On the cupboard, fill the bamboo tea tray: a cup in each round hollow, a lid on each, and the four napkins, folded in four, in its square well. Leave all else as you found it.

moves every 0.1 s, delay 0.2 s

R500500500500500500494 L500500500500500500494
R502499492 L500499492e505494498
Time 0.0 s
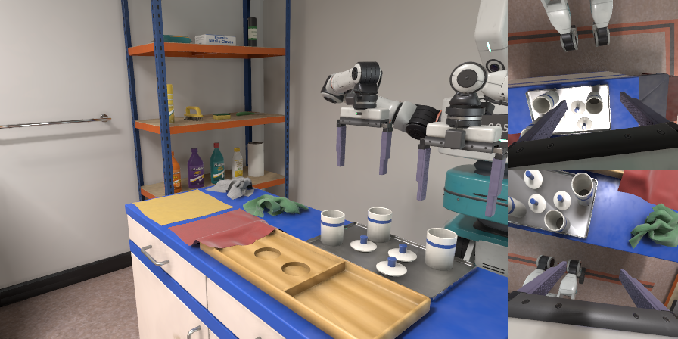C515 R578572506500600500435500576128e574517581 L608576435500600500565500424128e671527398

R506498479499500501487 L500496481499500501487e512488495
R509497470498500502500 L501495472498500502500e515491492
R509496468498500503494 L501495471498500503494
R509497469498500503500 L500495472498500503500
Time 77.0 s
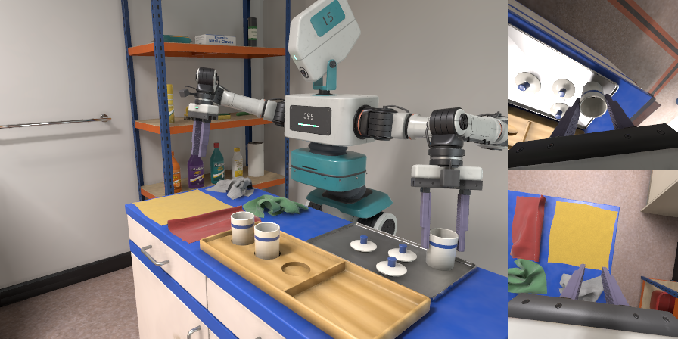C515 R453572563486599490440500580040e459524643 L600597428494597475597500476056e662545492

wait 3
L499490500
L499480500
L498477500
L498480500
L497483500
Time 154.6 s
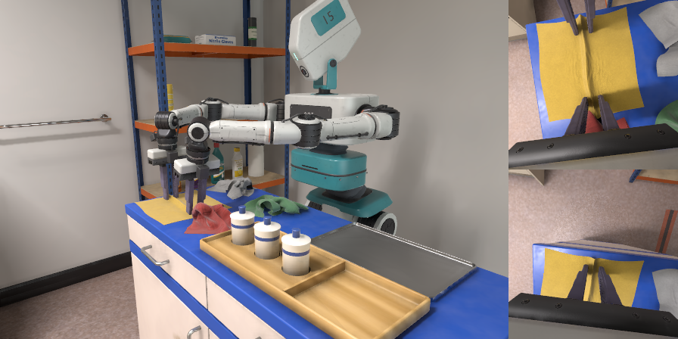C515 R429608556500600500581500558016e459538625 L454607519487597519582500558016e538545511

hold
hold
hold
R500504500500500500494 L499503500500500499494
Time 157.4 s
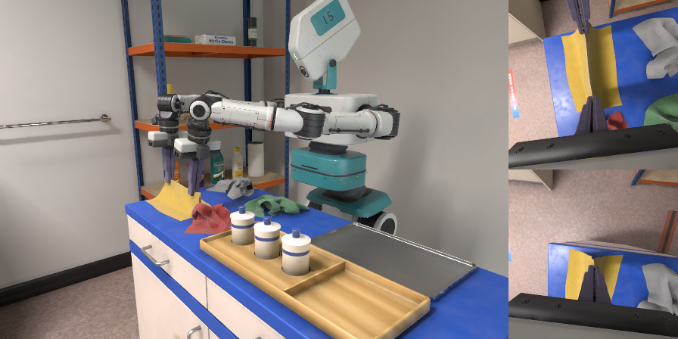C515 R428593556495600496581506558002e459532628 L454592519483597515581506558002e540538508

R496486497497500503500 L496486497497500504500
R495486496498500504500 L495486496498500504500
R494486496498500504500 L494486496498500504500
R494486496497500504500 L494486496497500503500
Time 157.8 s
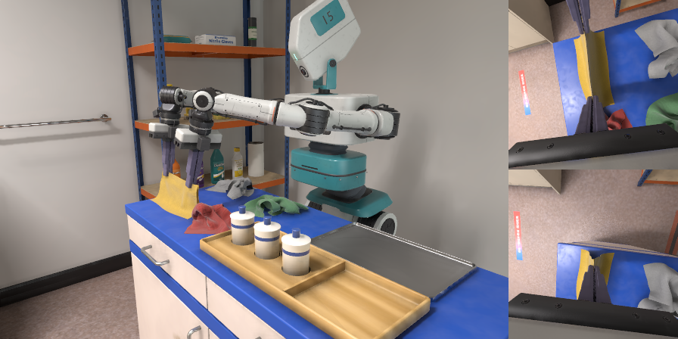C515 R427586555490599492581513558002e459529630 L452586518477597511581513557002e542535505

R494486495497500504500 L494486496497500503500
R493487495497500504500 L494486495497500504500
R493488495497500504500 L493487495497500504500
R496492497 L495493497
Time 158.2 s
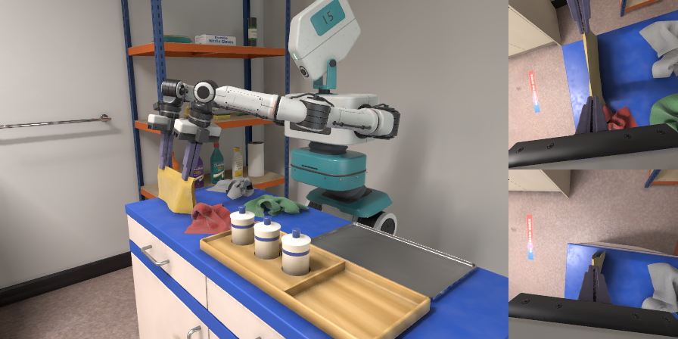C515 R424580553484598489580520557002e459526631 L450580516472596508580519557002e542532506

hold
L500500500
hold
hold
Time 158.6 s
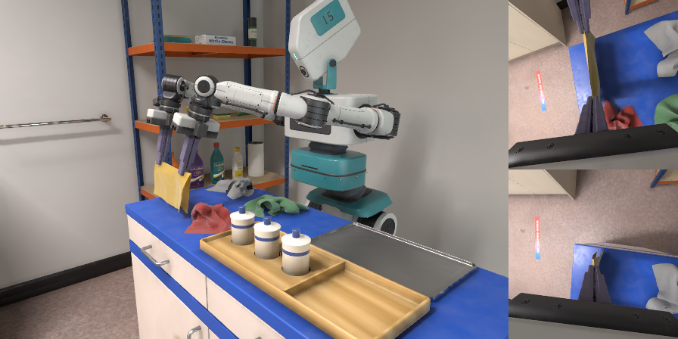C515 R422577552480597486579524556002e460525631 L448576515469595505579523556002e542530506

hold
hold
hold
hold
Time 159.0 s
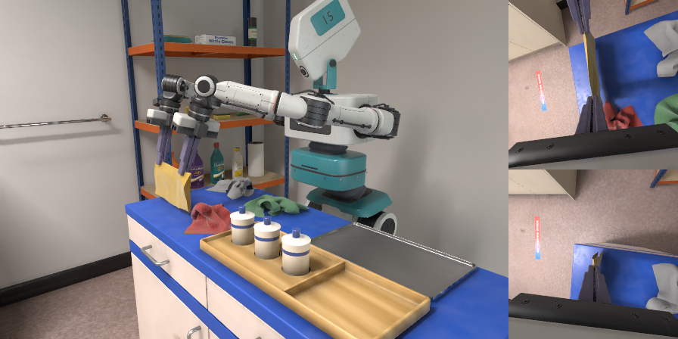C515 R423577552480597486579524556002e460525631 L448576515469595505579523556002e542530506

hold
hold
hold
hold
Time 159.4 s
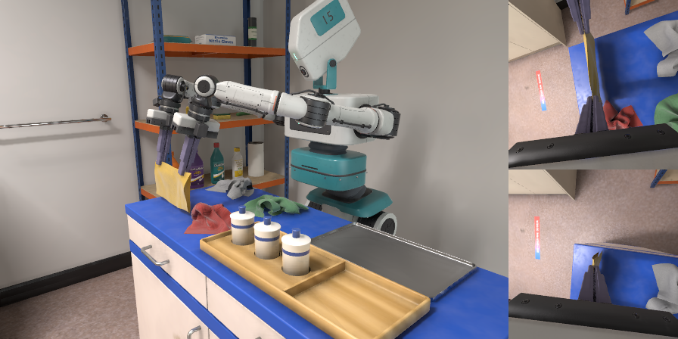C515 R423577551480597486579524556002e460525631 L448576515469595505579523556002e542530506

hold
hold
hold
hold
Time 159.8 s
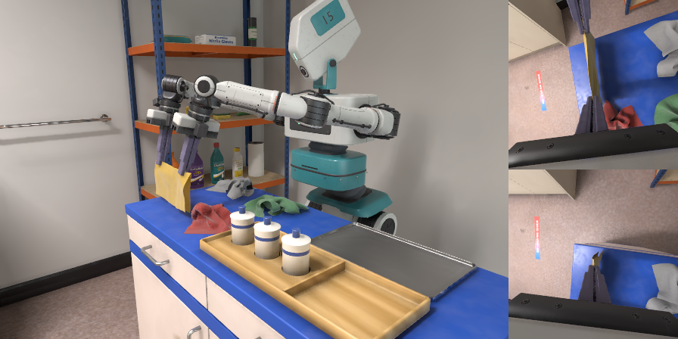C515 R423577551480597486579524556002e460525631 L448576515469595505579523556002e542530506

hold
hold
hold
hold
